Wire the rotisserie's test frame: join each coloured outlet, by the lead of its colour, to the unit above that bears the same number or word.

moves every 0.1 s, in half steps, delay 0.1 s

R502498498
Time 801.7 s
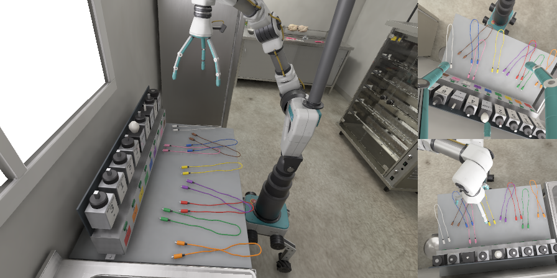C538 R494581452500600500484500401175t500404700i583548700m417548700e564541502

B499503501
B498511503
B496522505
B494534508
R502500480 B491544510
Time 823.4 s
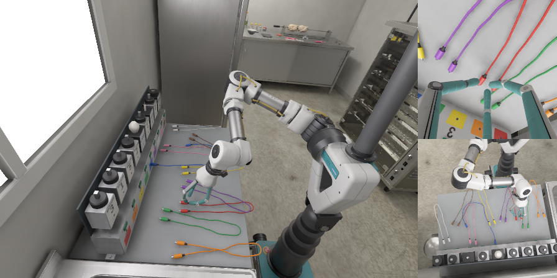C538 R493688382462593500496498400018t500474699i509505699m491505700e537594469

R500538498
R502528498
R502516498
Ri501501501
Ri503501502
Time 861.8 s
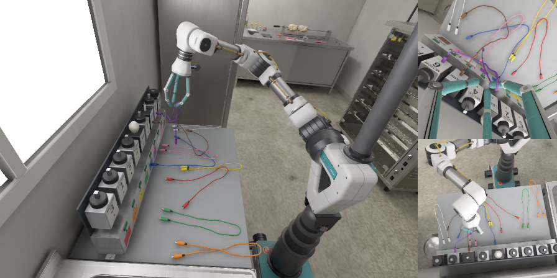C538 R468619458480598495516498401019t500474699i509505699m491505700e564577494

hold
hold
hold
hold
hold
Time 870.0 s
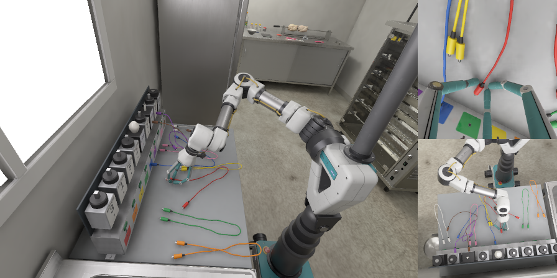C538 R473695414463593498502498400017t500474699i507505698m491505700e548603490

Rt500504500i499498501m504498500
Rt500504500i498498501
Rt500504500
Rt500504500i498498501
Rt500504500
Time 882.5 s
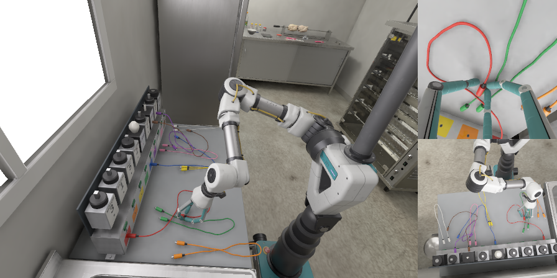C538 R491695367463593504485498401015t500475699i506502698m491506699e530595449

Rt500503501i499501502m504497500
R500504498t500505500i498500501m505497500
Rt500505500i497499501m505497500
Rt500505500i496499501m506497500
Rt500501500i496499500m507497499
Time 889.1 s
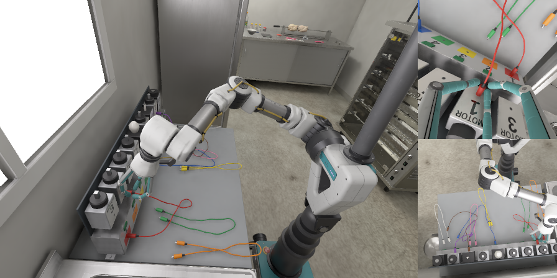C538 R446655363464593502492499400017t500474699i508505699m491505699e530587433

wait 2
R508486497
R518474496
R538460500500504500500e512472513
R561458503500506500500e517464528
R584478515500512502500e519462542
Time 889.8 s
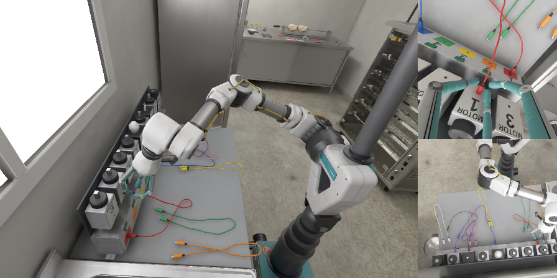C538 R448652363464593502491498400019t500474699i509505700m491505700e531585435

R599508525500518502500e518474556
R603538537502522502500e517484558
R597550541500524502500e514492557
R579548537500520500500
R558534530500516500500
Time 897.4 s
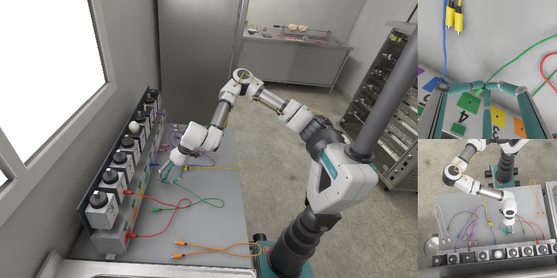C538 R465686407461592499500499400003t500485699i503500699m495502701e543595481

R464492504500478464500
R466494502498478464500
R468494500499484474500
R472494497
R475496497e487502475
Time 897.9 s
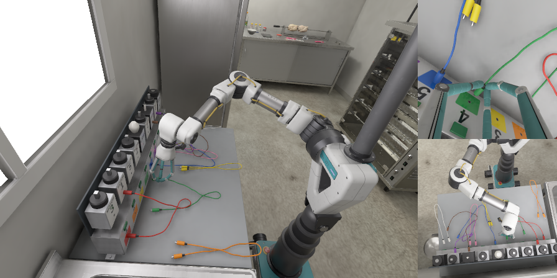C538 R459686407483598494514497401003t500485699i503500699m495502701e538596473

R480496498e492502485
R482496500500500502500
R486498500
R486496500
R488496497
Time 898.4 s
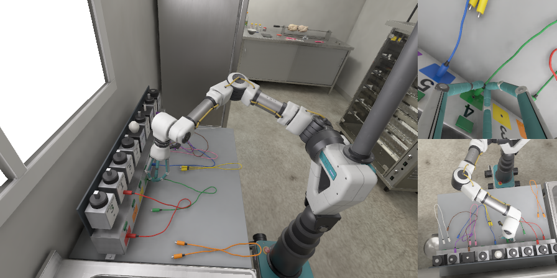C538 R454686407484599494515497401003t500485699i503500700m495503701e536596469

R488498497t500509497i487494494m515491493
Rt500510497i485493493m516490492
Rt500510497i483492493m517489492
Rt500510497
hold
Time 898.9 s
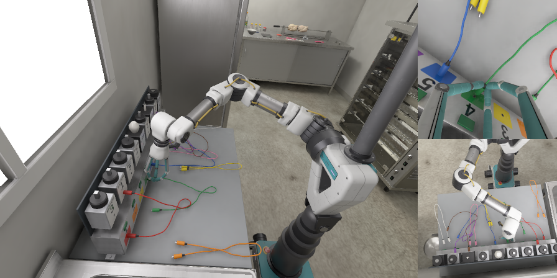C538 R454686408484599495514497401002t500486698i504501700m497503700e536597468

Rt500512497i482491492m518488491
R490500497t500513496i480490491m519488490
R488500497m520487490
R479500496
R472498497
R472498497
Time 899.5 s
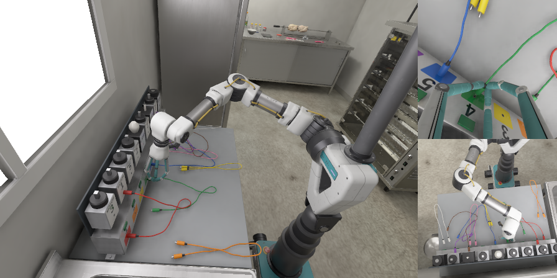C538 R454686408484599495514497401002t500486698i504501700m497503700e535597468

hold
R506502499
R520500500
R522500498
Rt500507498i480495492m509491494
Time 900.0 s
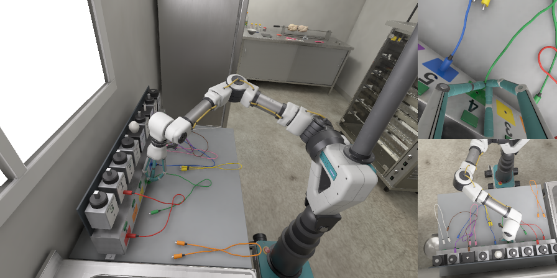C538 R451686407483598494515497401004t500488698i508498701m503503699e535598468

hold
R504498500
hold
Rt500496499i501507499m495499499
Rt500497499
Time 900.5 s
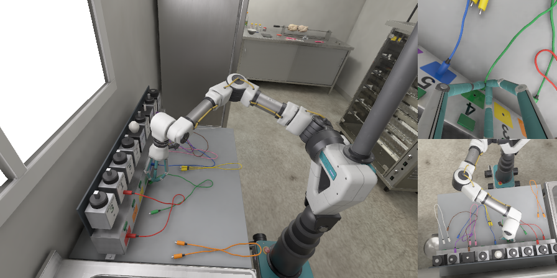C538 R453686407483598494515497401003t500487698i508498701m502503699e536597469

Rt500497498m494500500
Rt500494500i501502499m494503501
Rt500491502m494503501
hold
Rt500495502
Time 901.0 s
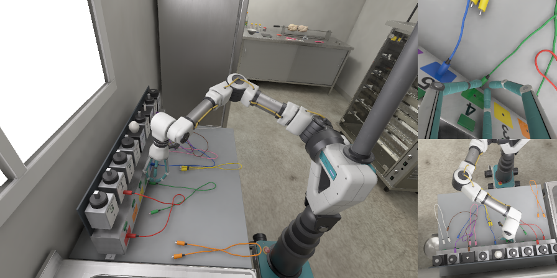C538 R453686407483598494514497401015t500478698i509505699m492504699e536597469

hold
hold
hold
R514492496
R526488497500502502500e512486515
R532482494501508508500
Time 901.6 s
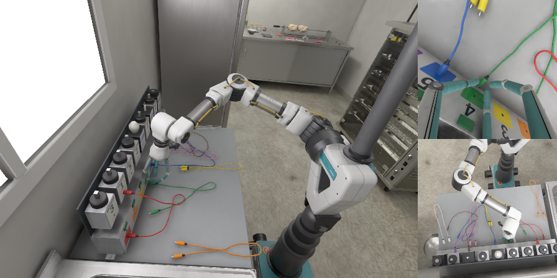C538 R454686407483598494514497401019t500474700i509505699m490505699e536597469

R527482493500514516500
R513488490500522522500
R499492490501526526500
R493496489501524524500
R493496491500518520500
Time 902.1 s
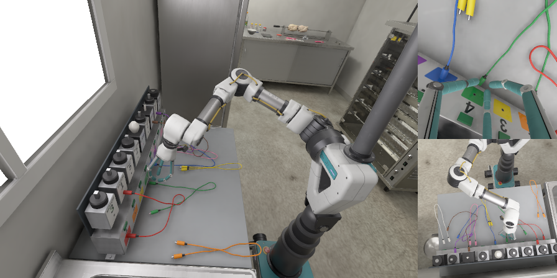C538 R456683406469595498501498400019t500474700i510505699m490505699e539593473

hold
hold
hold
hold
R502520498500502502500
R502544498e487520491
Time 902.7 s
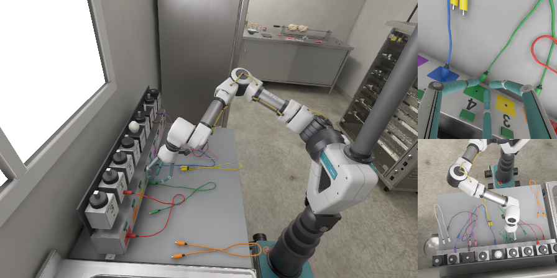C538 R455683406463593500495498400019t500474700i510505699m490505699e540593474

R502558498502502500500e487528491
R500552496e489526493
R502538498
R502526500
R502514500
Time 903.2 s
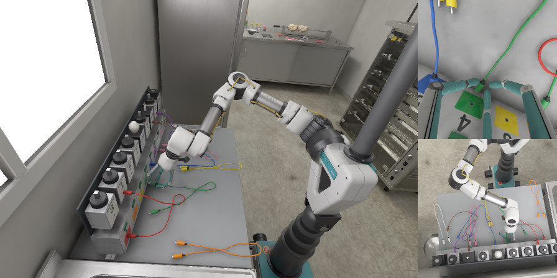C538 R454693406463593501494499400019t500474700i510505699m490505699e538597472

hold
Ri503501502
hold
Ri504501502
Rt500503500i501500501m502499500
Rt500505500i499499501m504498500
Rt500505500
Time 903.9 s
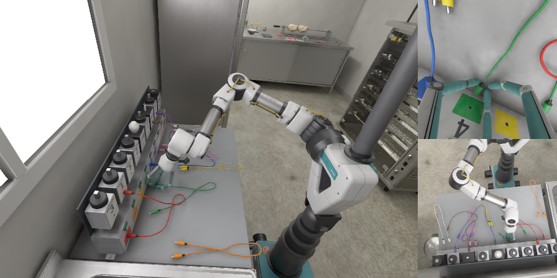C538 R454695406462593501494499400015t500475700i506504698m491505699e537598472

R502502500t500505500i499499501m504498500
Rt500505500i498498501m504498500
Rt500505500i498498501m504498500
Rt500505500i498498501
Rt500503499i497498498m506497497
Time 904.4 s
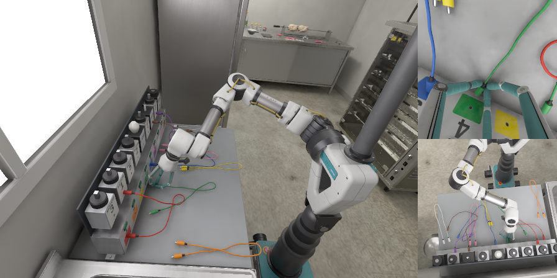C538 R454695406462593501494499400007t500482700i504502699m494503701e537598472

Rt500506498i492495496m512494495
Rt500510496i488493494m516491492
R502500500m515492493
R506486499t500509497i488495495m516491493
R512468499
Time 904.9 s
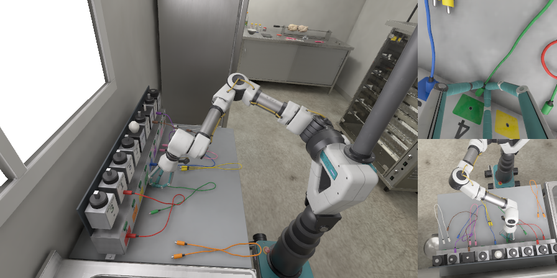C538 R454695406462593501494499400003t500484698i503500698m495503700e537598472

R530446499500498502500t500507498i490496496m513492494
R552438498500494504500t500505499i492497497m511493495
R564452499500492504500e533472539
R560476499500490504500e528486537
R534498500e517494524
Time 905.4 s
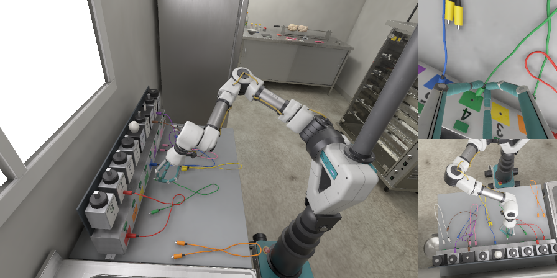C538 R463685406460592500497499400004t500484699i503500698m495503700e542593478

R508510499
R494506499500498500500
hold
hold
hold
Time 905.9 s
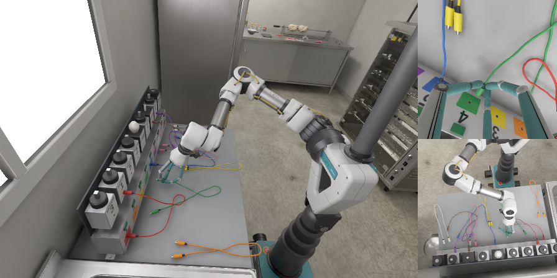C538 R464687406460592499500499400004t500484699i503500698m495503700e543593480

hold
R482496500500504500500t500507498i490496496m513492494
R462496500500508498500t500508498i489496496
R454496501
R460496499500504500500
R472496499m514492494
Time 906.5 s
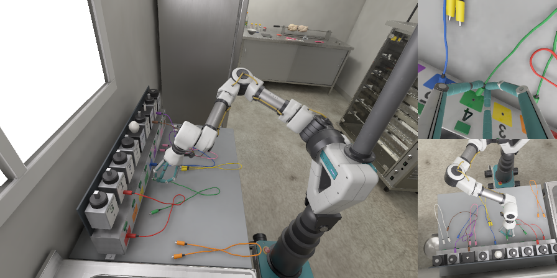C538 R458687407461592500497499400003t500484699i503500698m495503700e541593477

R480496498
R482498498
R484498498
R486498500
R484496500
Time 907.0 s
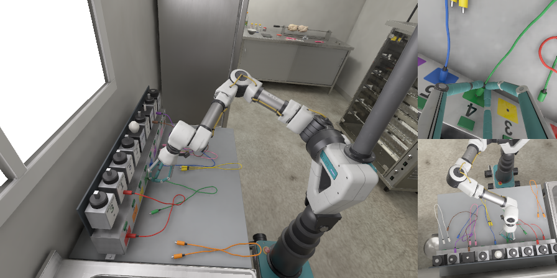C538 R454687407461592500496498400003t500484699i504500699m496503700e540595475

R478494500t500509497i487495494m515491493
R474494499t500511496i485494493m517490492
R476492499t500512496i483493492m518489491
R486496498
R498496496e502496502
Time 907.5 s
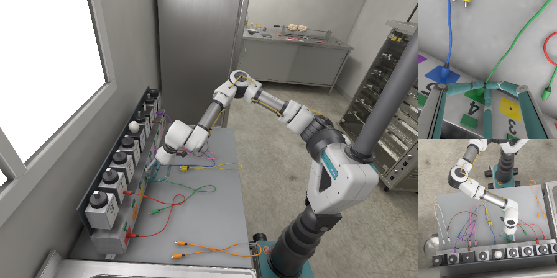C538 R451686407461592500496499400003t500485698i504500698m497503699e539595473

R510498497t500506499i490497496m510492495
R512498497i490497497m510493495
R510498497t500507498i489496496m512492494
Rt500508497i487495495m514491493
Rt500510497i486495494m515491493
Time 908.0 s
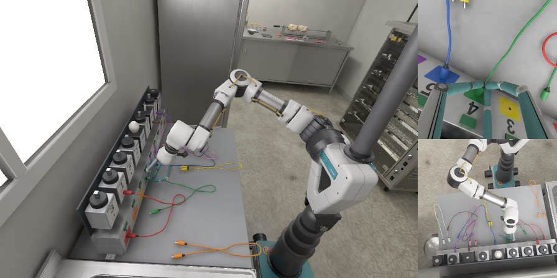C538 R452686407460592500496498400003t500484698i503499698m496503700e539594474

Rt500511497i485494494m516490492
Rt500495500i504505501m496502500
Rt500497499
Rt500497499m496502500
Rt500495500i504503501m497501500
Rt500492501i503502500
Rt500494502
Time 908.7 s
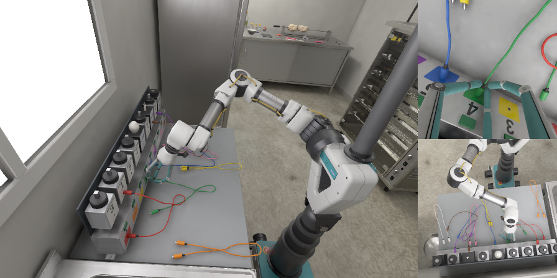C538 R452686407460592500496498400013t500480697i508504699m492505700e539594474

hold
Rt500499501
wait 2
R508486497
R516474496
R535458504500498500500
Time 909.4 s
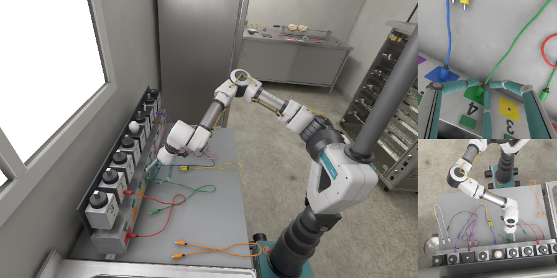C538 R453686407460592500496498400019t500473700i510506699m491505700e540594474

R556454514500494500500
R576464536500486500500
R591482556500480498500e568490585
R599496571500476498500e584504601
R601504577500474496500e590516601
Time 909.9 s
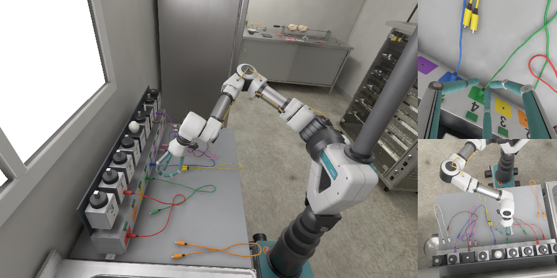C538 R465679412460592497503498400020t500473700i510506699m491505700e548590485

R601510577502474496500e596526600
R597516574502474496500e597534592
R579516557502478498500e583530571
R557514540500484498500
R533508520
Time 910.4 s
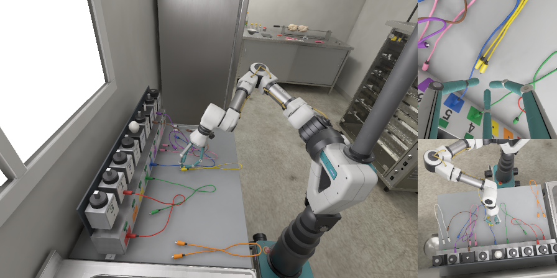C538 R485681429463592490522498403020t500473700i510506699m491505700e568595506

R515502506
hold
hold
hold
R510520497502502500500
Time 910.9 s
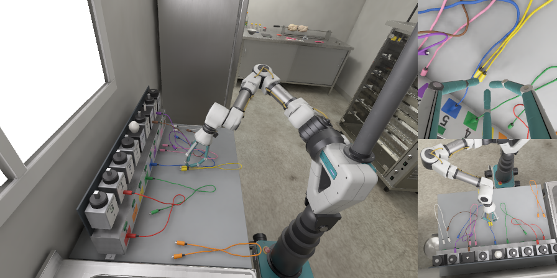C538 R490683432464593489526498403020t500473700i510506699m491505700e572597509

R517544494502504500500e497534508
R517558494e495548511
R511552495
R506538497
R502526500
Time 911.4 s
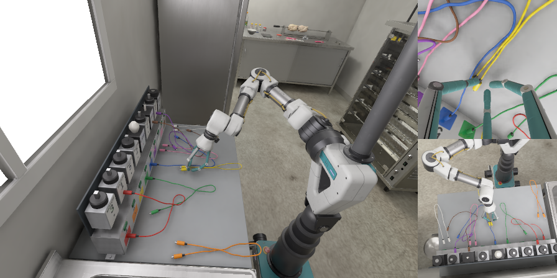C538 R492691431464593490524499403020t500473700i510506699m491505700e571603510

R498514504
R493506507
R485504506i502500502
R482504504i503498502
R486502502t500499500i505497502
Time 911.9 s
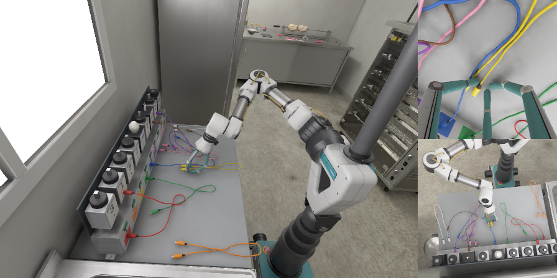C538 R491695432464593490524499403018t500474699i507505698m491505700e570605510

Ri507498502
Ri509499503
Ri510501503
Ri510502503
Ri510503503
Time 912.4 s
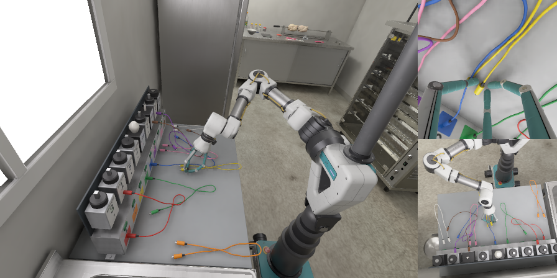C538 R489694432464593490524499403018t500473699i507503698m491505700e570605509

Rt500503500i499500501m503499500
Rt500505500i497499501m505497500
Rt500505500
R502502500t500505500i498499501m505497500
R504502500t500505500i497498501m506497499
